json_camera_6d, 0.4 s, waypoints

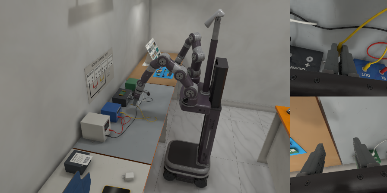R 257 -235 2227, -43 72 54, -25 48 -84, 60. L -92 63 1871, -29 81 51, -17 48 -86, 9. Base. Camera 1869, 2 -86 -50
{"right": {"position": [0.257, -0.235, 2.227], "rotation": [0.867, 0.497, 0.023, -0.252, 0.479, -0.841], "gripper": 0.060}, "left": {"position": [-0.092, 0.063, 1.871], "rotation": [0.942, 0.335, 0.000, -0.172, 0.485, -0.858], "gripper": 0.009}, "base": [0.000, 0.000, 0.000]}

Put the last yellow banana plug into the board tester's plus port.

{"right": {"position": [0.258, -0.235, 2.226], "rotation": [0.867, 0.497, 0.023, -0.252, 0.478, -0.841], "gripper": 0.060}, "left": {"position": [-0.112, 0.059, 1.903], "rotation": [0.925, 0.376, -0.059, -0.249, 0.478, -0.842], "gripper": 0.000}, "base": [0.000, 0.000, 0.000]}
